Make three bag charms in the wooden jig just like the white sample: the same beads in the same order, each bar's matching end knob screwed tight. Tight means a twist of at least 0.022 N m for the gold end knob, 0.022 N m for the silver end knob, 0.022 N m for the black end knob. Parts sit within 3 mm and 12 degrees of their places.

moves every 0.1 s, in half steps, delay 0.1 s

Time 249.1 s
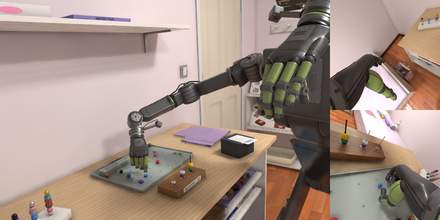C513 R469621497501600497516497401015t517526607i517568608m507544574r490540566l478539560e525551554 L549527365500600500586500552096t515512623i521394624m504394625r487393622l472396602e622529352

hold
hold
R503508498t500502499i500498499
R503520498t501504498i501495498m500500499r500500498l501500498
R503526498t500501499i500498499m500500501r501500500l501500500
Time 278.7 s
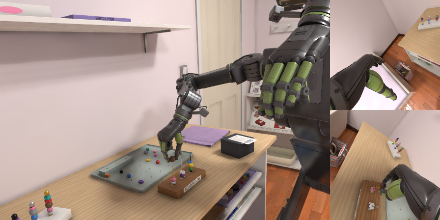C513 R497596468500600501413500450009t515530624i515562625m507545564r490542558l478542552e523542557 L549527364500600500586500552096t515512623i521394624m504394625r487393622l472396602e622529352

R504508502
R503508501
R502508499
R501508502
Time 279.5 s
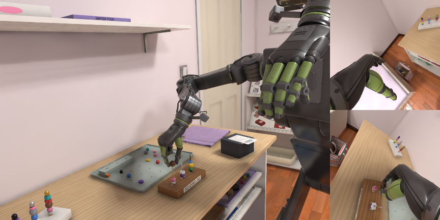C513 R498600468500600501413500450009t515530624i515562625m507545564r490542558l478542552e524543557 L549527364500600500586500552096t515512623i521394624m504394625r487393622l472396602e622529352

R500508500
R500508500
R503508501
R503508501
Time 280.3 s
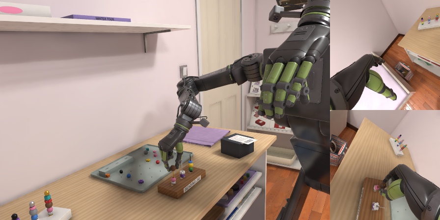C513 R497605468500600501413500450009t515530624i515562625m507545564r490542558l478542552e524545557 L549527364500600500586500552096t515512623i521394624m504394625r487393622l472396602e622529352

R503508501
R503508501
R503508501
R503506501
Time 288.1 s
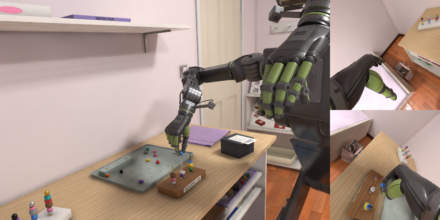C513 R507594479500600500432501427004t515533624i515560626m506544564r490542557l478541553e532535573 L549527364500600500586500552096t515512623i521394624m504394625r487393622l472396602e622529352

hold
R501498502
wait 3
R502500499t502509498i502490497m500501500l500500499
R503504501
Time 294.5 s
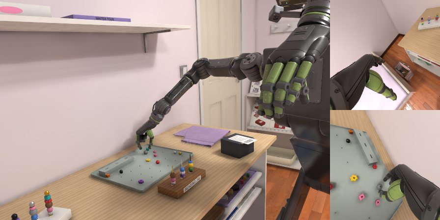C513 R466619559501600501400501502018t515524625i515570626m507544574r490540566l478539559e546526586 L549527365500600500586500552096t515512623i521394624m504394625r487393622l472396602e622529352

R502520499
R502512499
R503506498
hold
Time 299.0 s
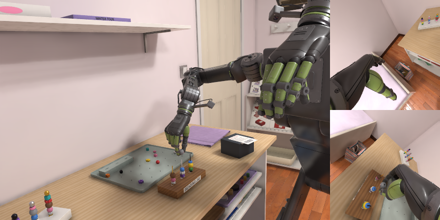C513 R507594480500600500437501423008t515530625i515562626m507544564r490542558l478541553e533536574 L549527364500600500586500552096t515512623i521394624m504394625r487393622l472396602e622529352

hold
R501502502
R501506502
R503508501
R503508501
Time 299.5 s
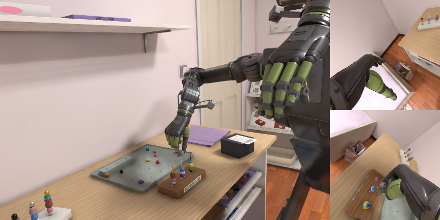C513 R507595480500600500437501423008t515530625i515562626m507544564r490542558l478541553e534536574 L549527364500600500586500552096t515512623i521394624m504394625r487393622l472396602e622529352

R503508501
R502510499
R502510499
R503510501
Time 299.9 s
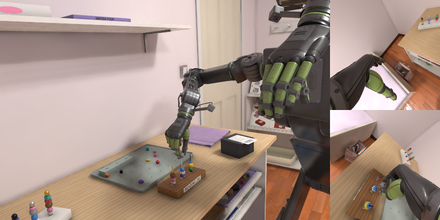C513 R507598480500600500437501423008t515530625i515562626m507544564r490542558l478541553e533537573 L549527364500600500586500552096t515512623i521394624m504394625r487393622l472396602e622529352

R503508501
R503508501
R503508501
R503510501
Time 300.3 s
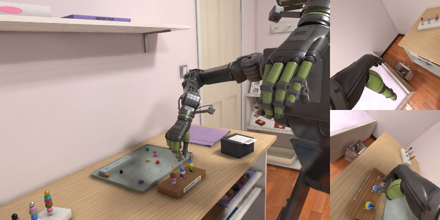C513 R507600480500600500437500423008t515530625i515562626m507544564r490542558l478541553e534538573 L549527364500600500586500552096t515512623i521394624m504394625r487393622l472396602e622529352

R503510501
R503510501
R503510501t502509498r500501499
R502508499
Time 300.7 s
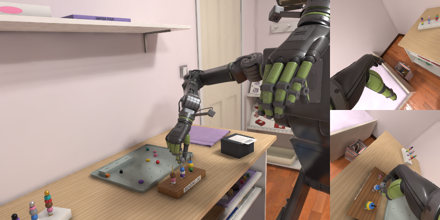C513 R507603480500600501437501423008t515530625i515562626m507544564r490542558l478541553e534539573 L549527364500600500586500552096t515512623i521394624m504394625r487393622l472396602e622529352

R502508499
R503508501
R501510502
R501510502
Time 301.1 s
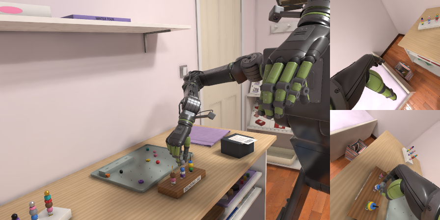C513 R507605480500600500437501423008t516530625i515562626m507544564r490543557l478541552e533540573 L549527364500600500586500552096t515512623i521394624m504394625r487393622l472396602e622529352

R502508499
R502508499
R503506501
R503502501
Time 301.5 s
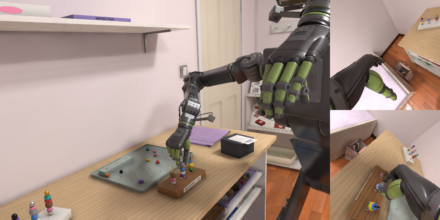C513 R507607480500600500437501423008t516530625i515562626m507544564r490543557l478541552e533541572 L549527364500600500586500552096t515512623i521394624m504394625r487393622l472396602e622529352

hold
hold
Rt500505499i501495499
R503496501t500499500i500499500
R503490501t500498500i500502500
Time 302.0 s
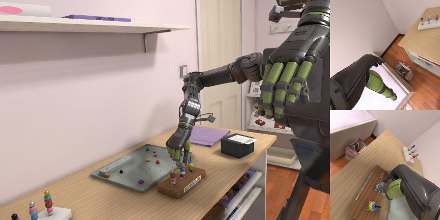C513 R507607480500600500437501423008t516530625i515562626m507544564r490543557l478541552e533541572 L549527364500600500586500552096t515512623i521394624m504394625r487393622l472396602e622529352

R501482502t500496500i499504500
R500466500t500494499i500508499m500500502r500500502l500500502
R496456500t500496499i500506499r500498504l500498503
R472460508501498502500t499499500i500503500m499499507r500500504l500499503
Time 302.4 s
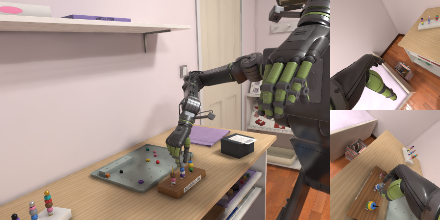C513 R507602480500600500437500423016t516525624i515568626m507544565r490543558l478541553e534538573 L549527364500600500586500552096t515512623i521394624m504394625r487393622l472396602e622529352

R441470519i500499500m499499507r500498505l501498503
R408488528503498505500m500500503r500499505l501499503
R387504534506498506500m500500502l501499503
R382516537506498506500m500500502
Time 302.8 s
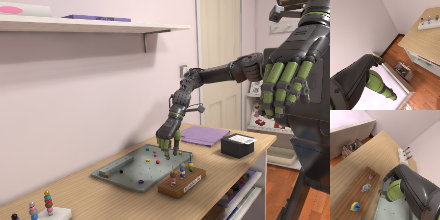C513 R491598484498600502438500422016t515525625i515569626m506543571r490540565l479539558e532537572 L549527364500600500586500552096t515512623i521394624m504394625r487393622l472396602e622529352

R380520539504498507500m500500502r500500501l500500502
R382520537505498508500m500500502l500500501
R381520536505498508500
R382524535505498508500e468518447
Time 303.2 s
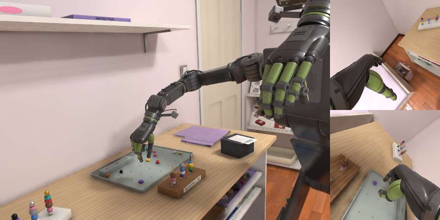C513 R465603492494600506439501421016t515525625i515569626m506543573r490540566l478539560e528540565 L549527365500600500586500552096t515512623i521394624m504394625r487393622l472396602e622529352

R385526535505498508500m500501501
R394526532506498510500
R413526527506498510500
R435524520505498508500
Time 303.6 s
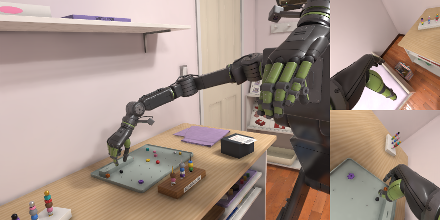C513 R440609499489599510440501420016t515525625i515569626m506544574r490540566l478539560e521545551 L549527365500600500586500552096t515512623i521394624m504394625r487393622l472396602e622529352

R455522515504498507500
R475518506504498507500
R489514502
R497508502
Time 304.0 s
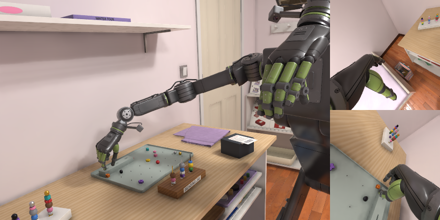C513 R431614502484598512441500419016t515525625i515569626m506544574r490540566l478539560e519548542 L549527364500600500586500552096t515512623i521394624m504394625r487393622l472396602e622529352

R500502500501500502500
hold
R504498500
hold
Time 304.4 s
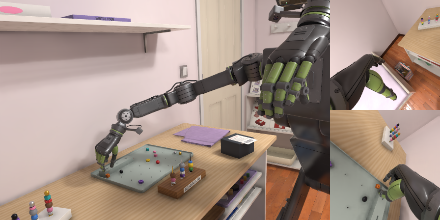C513 R430615502483598512441500419016t515525625i515569626m506544574r490540566l478539560e519548542 L549527365500600500586500552096t515512623i521394624m504394625r487393622l472396602e622529352

hold
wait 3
R504496500
hold
hold
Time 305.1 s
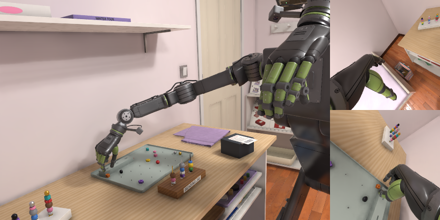C513 R430615502483598513441500419016t515525625i515569626m506544574r490540566l478539560e519548542 L549527365500600500586500552096t515512623i521394624m504394625r487393622l472396602e622529352

hold
R501506502500498500500t500503499i500497499
R498518504500494500500t500509498i501492498m500500498r500500499l501500499
R496526505500494500500t500503499i500497499m499500500r500499500l501500500
R497526502500494500500t501507499i501494499m500500498r500500498l500500499
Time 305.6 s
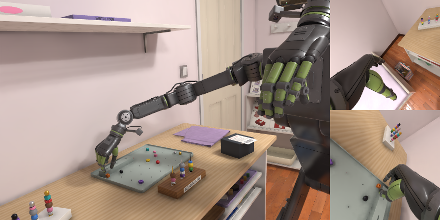C513 R430618502483598512443501418009t515530623i516564624m506544573r490540566l479539559e519550538 L549527365500600500586500552096t515512623i521394624m504394625r487393622l472396602e622529352

R501520502t501511497i501490497m500500497r500500497l500500497
R503512501t501513496i502487496l501500497
Rt499496501i499504501m500500502r500500502l500500501
Rt500499501i500502501m500500502r500500501l500500501
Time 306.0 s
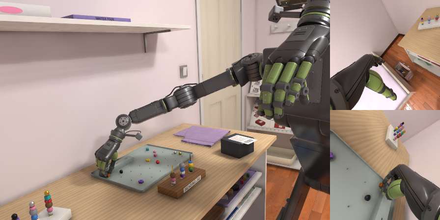C513 R429622503483598512445500417000t516537622i517557623m506544571r490540563l479539557e518552533 L549527364500600500586500552096t515512623i521394624m504394625r487393622l472396602e622529352

Rm500500499r500501500l500501500
Ri500497500r500501498
Rt500504499i500496499m500500497r500500497l501501498
R504496500i500496499m500500497r500500497l501500498
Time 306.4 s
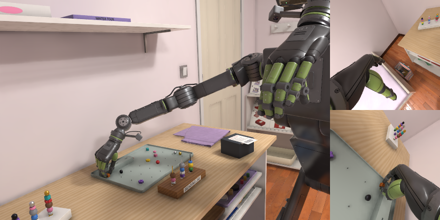C513 R429622503483598512445501416003t516534623i516560624m506544571r490541563l479540557e518552533 L549527364500600500586500552096t515512623i521394624m504394625r487393622l472396602e622529352

Rt500501500i500499500m500500497r500500497l500500498
Rr500501498l500501498
hold
hold
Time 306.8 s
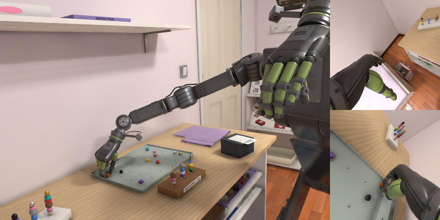C513 R429622503483598512445501417003t515534623i516560624m507544568r490541560l478540555e518552533 L549527364500600500586500552096t515512623i521394624m504394625r487393622l472396602e622529352

hold
Rm500500501l500499501
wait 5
R504492500
R504486500
R503478501
R503472501
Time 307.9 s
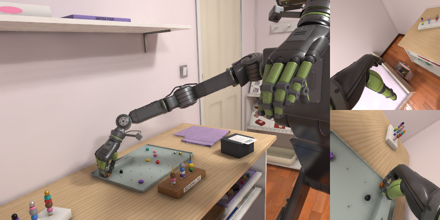C513 R429621503483598512445501416003t515534624i516561624m507544568r490541560l478540555e518551535 L549527364500600500586500552096t515512623i521394624m504394625r487393622l472396602e622529352

R503470501
R504468500
R512464500500492500500
R522460498500482500500
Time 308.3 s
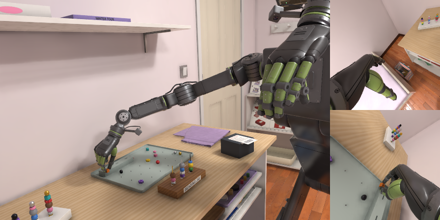C513 R429615503483598512446501416003t515534624i516561624m507544568r490541560l478540555e518549540 L549527365500600500586500552096t515512623i521394624m504394625r487393622l472396602e622529352

R542462495498470501500e508484547
R564464492498462501500
R585466491500460500500
R598468487500460500500
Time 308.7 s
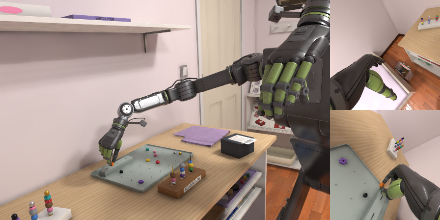C513 R439608501480598507466500406003t515534624i516561624m507544568r490541560l478540555e522545554 L549527365500600500586500552096t515512623i521394624m504394625r487393622l472396602e622529352

R611468484499458498500t500502500i500498500
R618468484499458498500t500503499i500497499m500500499l501501499
R622470484499458498500t500504499i500496499m500500498r500500499
R622472484499458498500t500505499i500495499l500501498
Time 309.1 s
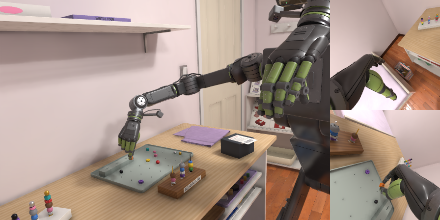C513 R462601498479598501496500400003t515534624i516560624m507544568r490541560l479540554e530541569 L549527365500600500586500552096t515512623i521394624m504394625r487393622l472396602e622529352

R620472483499458498500i501496499m500501498r500501498
R622474484501458497500
R622476484501458497500t501505499i501495499m500501498
R620476483499458498500
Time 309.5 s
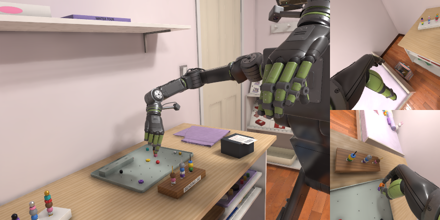C513 R488596495480598495526500404003t515535624i516560625m507545565r490542558l478541553e537535577 L549527365500600500586500552096t515512623i521394624m504394625r487393622l472396602e622529352

R608482483499458498500
R593488486499460498500t500506498i500494498
R572496490499462498500t500503499l500500499
R555500493500468500500t499499502i499501502m499499510r500498508l501498507
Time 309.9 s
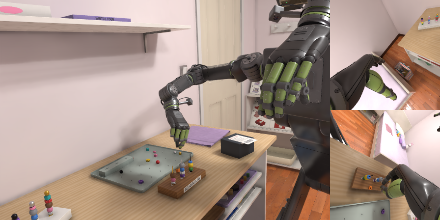C513 R510593492483598489554500416000t516540622i516555623m507545564r490542558l478541553e539533580 L549527365500600500586500552096t515512623i521394624m504394625r487393622l472396602e622529352

R528500496500482500500
Rt500500502i500500502
R502498499t500504500i501495500
R503498501500504500500t500491500i499505500
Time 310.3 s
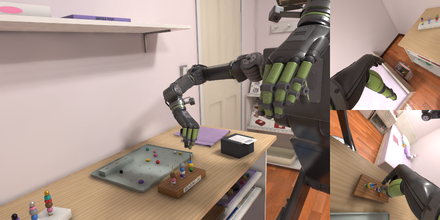C513 R515593492484598487563500422000t515539625i516556626m506544574r490540566l479539560e539533579 L549527364500600500586500552096t515512623i521394624m504394625r487393622l472396602e622529352

R503496501499514503500i499510499
R503492501499528503500t500490500
R502490499498542504500i499506500
R500488493496552505500
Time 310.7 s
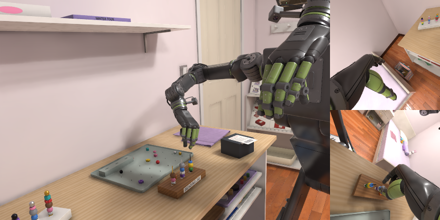C513 R514592492481598489551501414009t515530625i516563625m506544574r490540566l479539560e542530582 L549527365500600500586500552096t515512623i521394624m504394625r487393622l472396602e622529352

R495488489497556507500
R489490486499558506500
R484494479500558504500
R481498474499558506500
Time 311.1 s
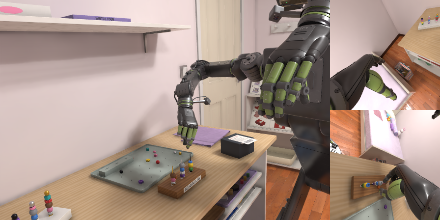C513 R512591490474597498512501401010t515529625i515564626m506544574r490540566l479539560e543529583 L549527365500600500586500552096t515512623i521394624m504394625r487393622l472396602e622529352

R478502473500558507500
R478504476502558506500
R478506476500560507500
R478508476502560506500
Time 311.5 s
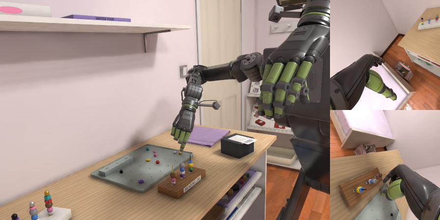C513 R507592484472595510470501405010t515529625i515564626m506544574r490540566l479539560e537538576 L549527364500600500586500552096t515512623i521394624m504394625r487393622l472396602e622529352

R478510476503558505500
R478512476504558507500
R479514478504558507500e465560418
R483518480505560504500
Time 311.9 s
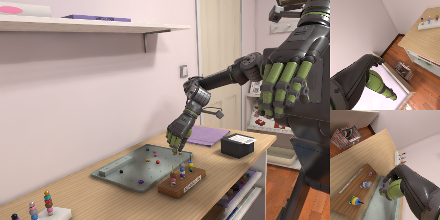C513 R503595480475594523433500426010t515529625i515564626m506544574r490540566l479539560e529552561 L549527364500600500586500552096t515512623i521394624m504394625r487393622l472396602e622529352

R484520482507558503500
R485524484507558503500
R485526488507558503500
R489528490507556503500
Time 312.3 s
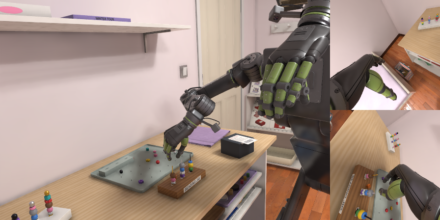C513 R499599476486593535408500461010t515529625i515564626m506544574r490540566l479539560e526563543 L549527364500600500586500552096t515512623i521394624m504394625r487393622l472396602e622529352

R493526493507550500500
R496524493506544501500e485498443
R496522493504544500500e457442447
R494522499504552500500e445410443
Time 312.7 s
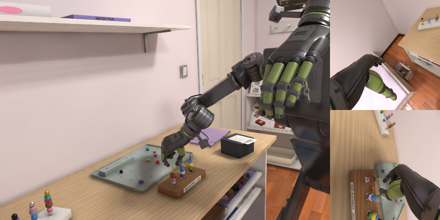C513 R498605474499591541400500496010t515529625i515564626m506544574r490540566l479539560e522561530 L549527364500600500586500552096t515512623i521394624m504394625r487393622l472396602e622529352

R492518503504554500500e457420440
R495512503504550500500e475444445
R498508501504540500500e486466456
R501504502502528499500e494482468
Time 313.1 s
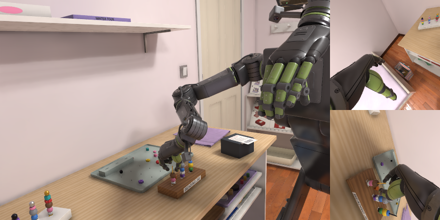C513 R497609474515589543406500533010t515529625i515564626m506544574r490540566l479539560e516548519 L549527364500600500586500552096t515512623i521394624m504394625r487393622l472396602e622529352

R501502502502518499500e497488481
R501500502
R501500502500502500500e497488495
Re498492497
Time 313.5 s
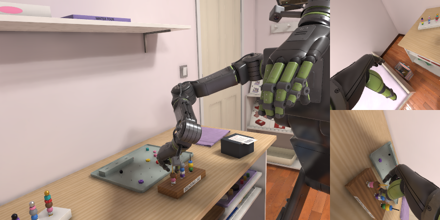C513 R497610474520589542410500544010t515529625i515564626m506544574r490540566l479539560e515546517 L549527364500600500586500552096t515512623i521394624m504394625r487393622l472396602e622529352

hold
hold
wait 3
R500500504
hold
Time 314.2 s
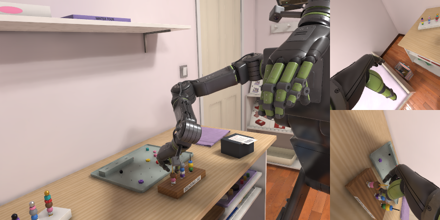C513 R497610474520589541410500544010t515529625i515564626m506544574r490540566l479539560e515545517 L549527364500600500586500552096t515512623i521394624m504394625r487393622l472396602e622529352

hold
hold
R503506505
R504514510e498496501
R505518511e498494501
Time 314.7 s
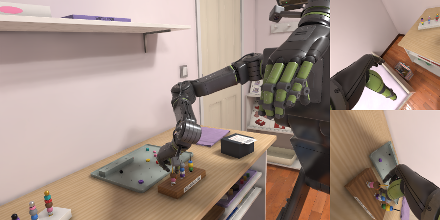C513 R497611475520589542410500544010t515529625i515564626m506544574r490540566l479539560e515545517 L549527364500600500586500552096t515512623i521394624m504394625r487393622l472396602e622529352

R506520513e498494501
R508520512e500498500
R506518510e500498500
R505512508e499496498
